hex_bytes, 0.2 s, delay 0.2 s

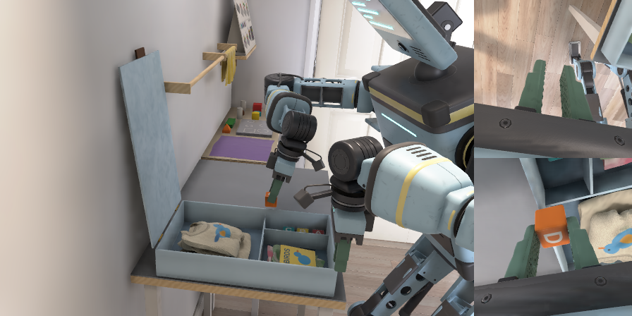R 116 521 1011, -25 97 4, -15 0 -99, 31. L 211 469 650, 0 100 0, 15 0 99, 18. Base. Camera 648, 1 38 92, 100 -4 0

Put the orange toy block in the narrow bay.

83982B875800800800CEB800800800800800800D5E800800800
